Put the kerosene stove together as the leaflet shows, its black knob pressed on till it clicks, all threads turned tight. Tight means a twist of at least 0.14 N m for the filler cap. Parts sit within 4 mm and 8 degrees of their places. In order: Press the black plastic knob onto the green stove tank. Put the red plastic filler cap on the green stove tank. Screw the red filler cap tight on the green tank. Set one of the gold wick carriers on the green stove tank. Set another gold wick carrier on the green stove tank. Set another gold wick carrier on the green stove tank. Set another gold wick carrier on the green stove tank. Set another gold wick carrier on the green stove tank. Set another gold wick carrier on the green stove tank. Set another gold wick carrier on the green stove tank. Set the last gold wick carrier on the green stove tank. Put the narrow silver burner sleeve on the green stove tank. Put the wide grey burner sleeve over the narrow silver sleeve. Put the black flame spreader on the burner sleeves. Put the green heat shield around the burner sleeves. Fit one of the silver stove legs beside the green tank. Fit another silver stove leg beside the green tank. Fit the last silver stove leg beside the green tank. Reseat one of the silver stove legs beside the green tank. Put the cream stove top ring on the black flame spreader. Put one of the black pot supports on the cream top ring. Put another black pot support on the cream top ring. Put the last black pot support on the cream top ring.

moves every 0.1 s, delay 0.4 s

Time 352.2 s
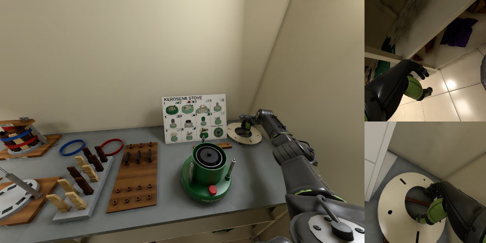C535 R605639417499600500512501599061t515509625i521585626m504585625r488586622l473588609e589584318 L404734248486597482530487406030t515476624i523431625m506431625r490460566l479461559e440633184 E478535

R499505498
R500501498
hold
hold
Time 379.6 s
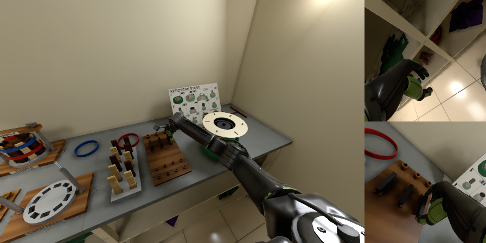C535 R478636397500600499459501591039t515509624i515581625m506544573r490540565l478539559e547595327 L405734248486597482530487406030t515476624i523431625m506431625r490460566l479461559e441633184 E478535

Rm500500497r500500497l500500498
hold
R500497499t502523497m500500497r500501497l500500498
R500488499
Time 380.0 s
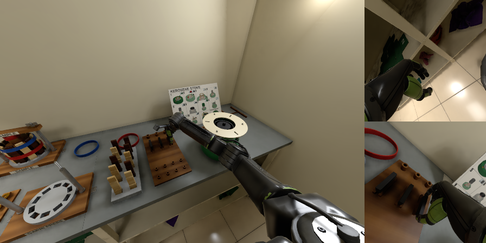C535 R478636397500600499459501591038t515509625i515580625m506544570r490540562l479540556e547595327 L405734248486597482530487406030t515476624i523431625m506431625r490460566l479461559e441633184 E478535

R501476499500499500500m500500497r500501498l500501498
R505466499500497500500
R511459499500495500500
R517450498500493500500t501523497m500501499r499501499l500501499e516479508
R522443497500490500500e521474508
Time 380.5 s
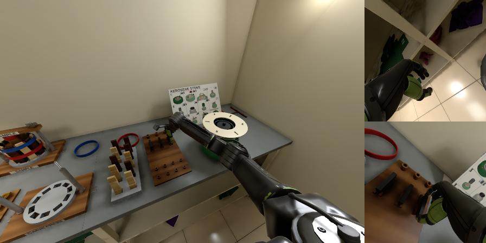C535 R477635397500600498459502591038t515510625i515581625m506544565r490541558l479540553e547595327 L405734248486597482530487406030t515476624i523431625m506431625r490460566l479461559e441633184 E478535

R525439496500488501500
R528440496500486501500
R533446496500484500500
R537454496500482500500
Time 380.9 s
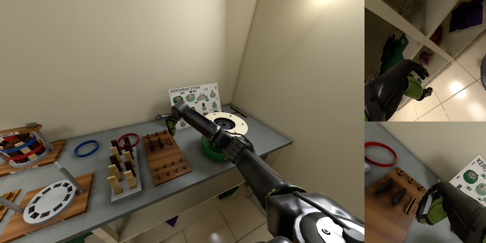C535 R481621397500600499454502589038t515510625i514581625m506544564r490541557l478541552e552588330 L405734248486597482530487406030t515476624i523431625m506431625r490460566l479461559e441633184 E478535

R541468496500480500500
R542483495500479501500
R547492495500477501500
R549496494500476500500
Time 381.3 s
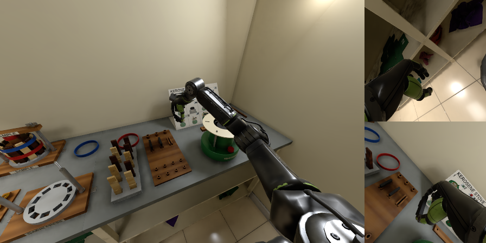C535 R494593395500600499435501576038t515510625i514581625m506545563r490542556l478542551e561577332 L405734248486597482530487406030t515476624i523431625m506431625r490460566l479461559e441633184 E478535

R546496495500478500500
R539495495500481500500
R531496496500484500500
R524499496500487500500
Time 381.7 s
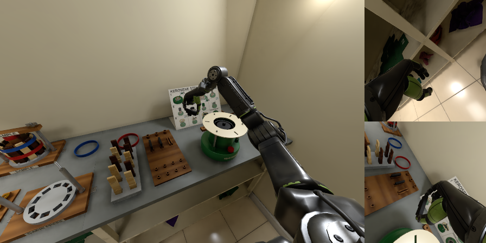C535 R513584394499600499414500551038t515510625i514581625m506545563r490542556l478542551e571573330 L405734248486597482530487406030t515476624i523431625m506431625r490460566l479461559e441633184 E478535

R516503497501491500500
R510506497500494499500
R505511498
R501513499t500523497r500501499
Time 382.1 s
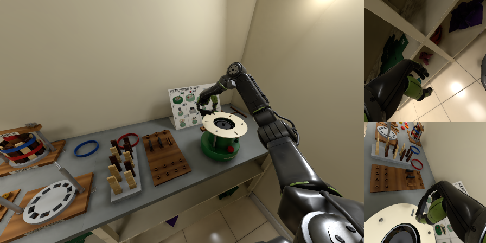C535 R530583392498600498403499524038t515510625i514581625m506545563r490542556l478542551e576570329 L404734248486597482530487406030t515476624i523431625m506431625r490460566l479461559e441633184 E478535

R500509499
R499503498
hold
R499498498
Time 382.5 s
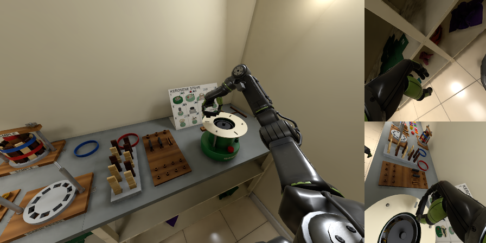C535 R536586391499600498401499514038t515510625i514581625m506545563r490542556l478542551e578571328 L404734248486597482530487406030t515476624i523431625m506431625r490460566l479461559e441633184 E478535

hold
hold
hold
hold
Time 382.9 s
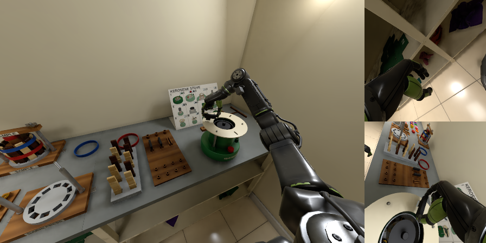C535 R536589391499600498401499514038t514510625i514581625m506545563r490543556l478542551e578572328 L405734248486597482530487406030t515476624i523431625m506431625r490460566l479461559e441633184 E478535

R498498498
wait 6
R498502498499500499500
R497507497
R498511497499500499500
R500511498
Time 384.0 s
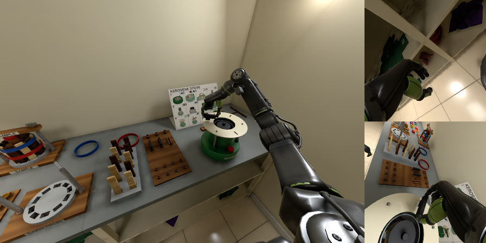C535 R535589391499600498401499514038t514510625i514581625m506545563r490543556l478542551e578573328 L405734248486597482530487406030t515476624i523431625m506431625r490460566l479461559e441633184 E478535

R500507499
R499502499
R499499498
hold
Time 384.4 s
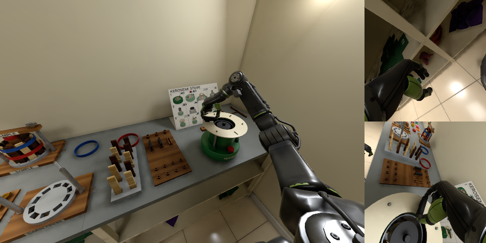C535 R535593391500600496401501514038t514510625i514581625m506545563r490543556l478542551e578574327 L405734248486597482530487406030t515476624i523431625m506431625r490460566l479461559e441633184 E478535

hold
hold
E491500
E468500
E438500
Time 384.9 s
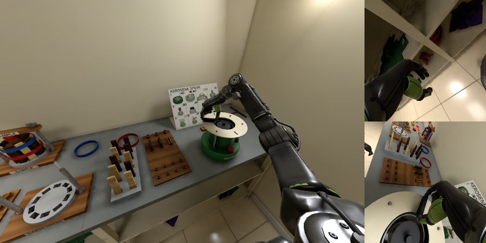C535 R535595391500600496401501514038t514510625i514581625m506545563r490543556l478542551e578575327 L405734248486597482530487406030t515476624i523431625m506431625r490460566l479461559e441633184 E478535

E417500
E417500
E439500
hold
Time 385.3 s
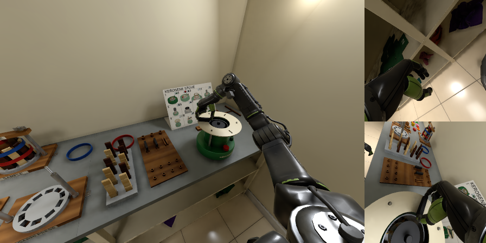C535 R523595393501600496400501507038t514510625i514581625m506545563r490543556l478542551e571575333 L404734241487597481537487408030t515476624i523431625m506431625r490460566l479461559e444633180 E474535

hold
hold
hold
hold
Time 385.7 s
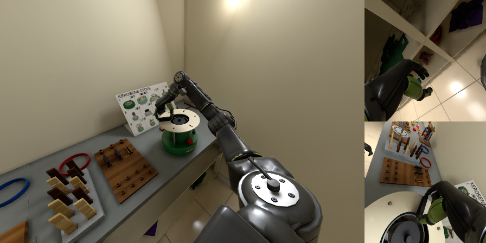C535 R474595393502600497403501477038t514510625i514581625m506545563r490543556l478542551e538575350 L405734213493597478563487423030t515476624i523431625m506431625r490460566l479461559e462633166 E456535

hold
Rt501521498i502480497
Rt500509499i501491499
R500497499t500499500i500501500
Rt500498500i500503500
R500497498t500496500i500504500
R500495498t500489500i500513500m500499504r500499502l500499501
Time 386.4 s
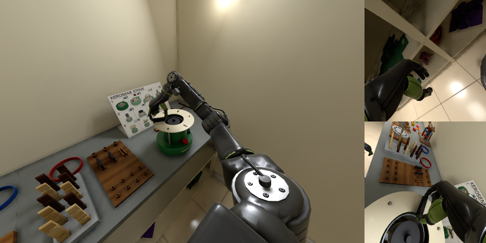C535 R466595392502600497404501472038t514509625i514581625m506545563r490543556l478542551e532575352 L406734208494597478567487426030t515476624i523431625m506431625r490460566l479461559e465633165 E454535

R500484498t501490500i500511500m500500506r500498506l501498505
R500474498t501495500m500500506r500499504l500499504
R500472498t501501500m500500506r500498504l500499503
R500476498i501500500m500499505r500499505l501498503
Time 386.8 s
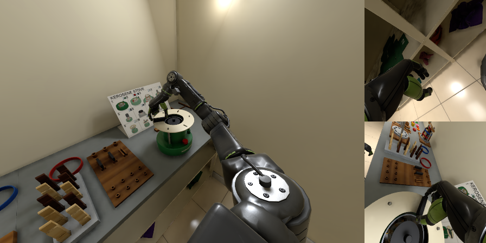C535 R466595392502600497404501472043t514507624i514584625m506545563r490543556l478542551e532575352 L406734208494597478567487426030t515476624i523431625m506431625r490460566l479461559e465633165 E454535

R501486499
R501494499m500500502l501499502
Rr500500502l500500501
Rl500501501
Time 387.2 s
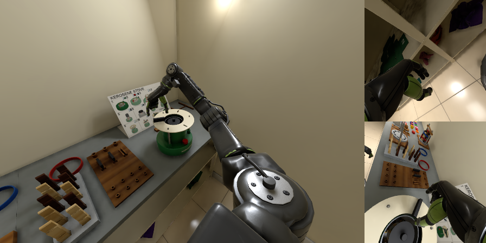C535 R466585392502600497404501472055t515499625i514595625m506544571r490540561l478540555e530571353 L406734208494597478567487426030t515476624i523431625m506431625r490460566l479461559e465633165 E454535

hold
Rt500498500i501502500m500500504
Rt500495500i503506500m499504522
Rt500491499i506509499m499527543l501500501
Rt500491499i507508499m500552544
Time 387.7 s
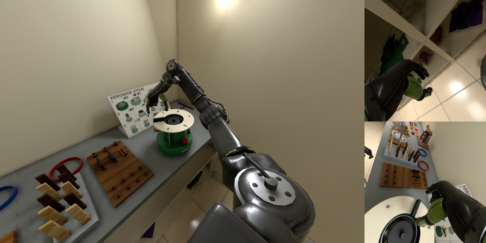C535 R466583392502600497404501472054t515500625i515594625m506544574r490540566l478539558e529568353 L406734208494597478567487426030t515476624i523431625m506431625r490460566l479461559e465633165 E454535

Rt500493499i505505499m501555526
Rm501537507
Ri501501500m501516500
hold
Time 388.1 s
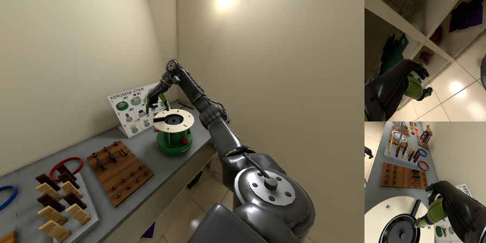C535 R466583392502600497404501472065t515494624i519601625m505549599r490540566l479539559e529569353 L406734208494597478567487426030t515476624i523431625m506431625r490460566l479461559e465633165 E454535

B501501501
B505505510
B512513527
B520522544
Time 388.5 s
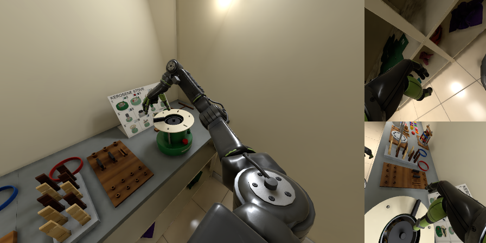C535 R466583392502600497404501472096t515488623i524606624m506605626r490540566l479539559e529569353 L406734208494597478567487426030t515476624i523431625m506431625r490460566l479461559e465633165 E454535

B526528556
B528531560
B526529556
B521523546
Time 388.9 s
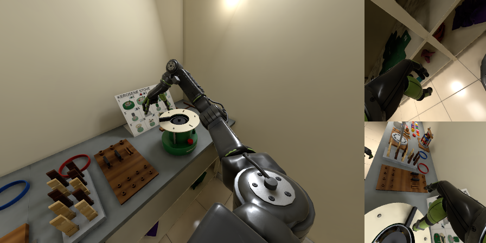C535 R465582392501600497404500473096t515488623i524606624m506606626r490540566l479539559e530569352 L404734208494597478567488427030t515476624i523431625m506431625r490460566l479461559e463633165 E454535

B513514529
B505506511
hold
hold
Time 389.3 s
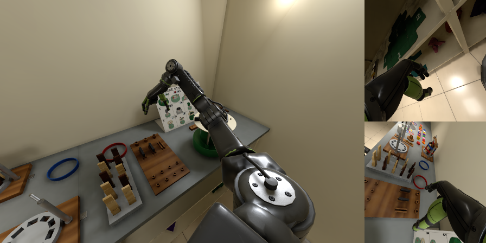C535 R466583392502600497404502472096t515488623i524606624m506606626r490540566l479539559e535569352 L407735208495597478566487426030t515476624i523431625m506431625r490460566l479461559e468633165 E454535

hold
hold
hold
hold
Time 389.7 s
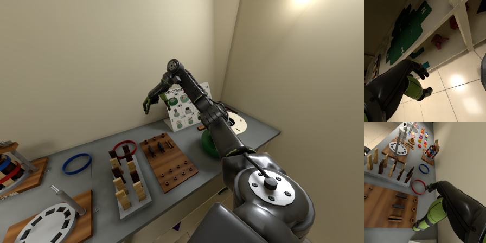C535 R467582392502600497404501472096t515488623i524606624m506606626r490540566l479539559e530569353 L407734208494597478567488426030t515476624i523431625m506431625r490460566l479461559e467632164 E454535

hold
hold
hold
hold
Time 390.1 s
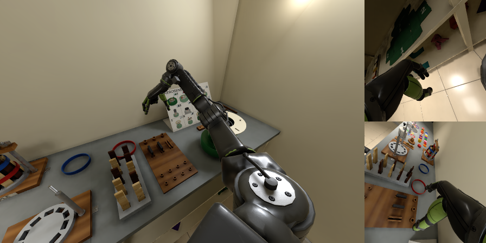C535 R466583392502600497404501472096t515488623i524606624m506606626r490540566l479539559e529569353 L406734208494597478567487426030t515476624i523431625m506431625r490460566l479461559e466633164 E454535

hold
hold
hold
R499501497t500502501i500499501m500499500
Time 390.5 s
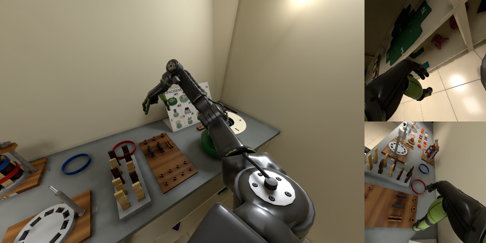C535 R466583392502600497404501472096t515488623i524606624m506606626r490540566l479539559e529569353 L406734208494597478567487426030t515476624i523431625m506431625r490460566l479461559e465633165 E454535

R496511492502497501500t500518502i500488501m500488500
R493524487505495502500t500517502i500486501
R490537481507493503500i500487500m500489500
R488546477509491505500t500508499i500489500m500489500
R487550475509490505500t500510500i500488500m500488500
R487549475509490505500t500512500i500488500m500488500
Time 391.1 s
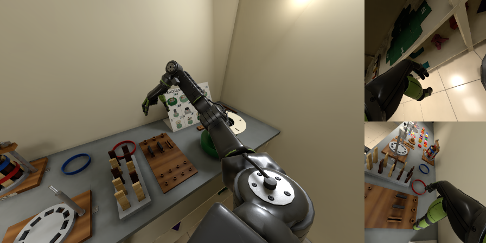C535 R465585391501600498404501471095t515492624i524601625m506603626r490540566l479539559e530571353 L406734208494597478567487426030t515476624i523431625m506431625r490460566l479461559e465633165 E454535

R487545477508491504500t500511500i500489500m500488500
R489539480507492503500t500501500i500499500m500499500
R491532484506493503500t501508499i500495500m500495499r500501498l500501499
R494526487504495503500t500500499i500498500m500498500r500501500l500501500
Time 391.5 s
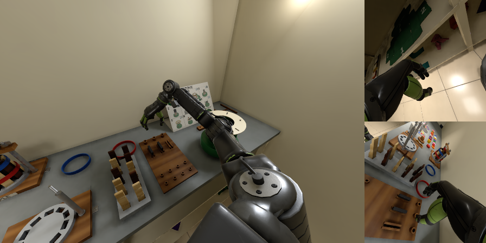C535 R460604382495599510409499459061t515509625i524584625m506586626r490540566l479539559e537585349 L406734208494597478567487426030t515476624i523431625m506431625r490460566l479461559e465633165 E454535

R496522492502497502500t501509498i499494499m500493498r500500498l500500499
R498517496t500499500i500499500m500497500r500500501l500499501
R499510498501500500500t500506500i500497500m500498500r500500499l500499500
R500504498t499497501i500502500m500501501r500500501l500500501
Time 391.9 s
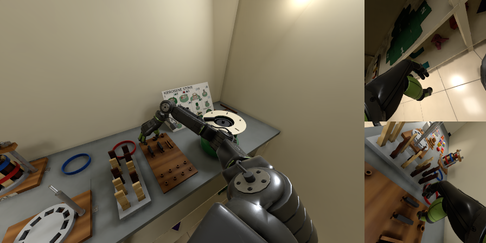C535 R455622374488597520415500448044t515518625i524576625m506578625r490540566l479539559e541595345 L406734208494597478567487426030t515476624i523431625m506431625r490460566l479461559e465633165 E454535

hold
Ri500502500
hold
hold
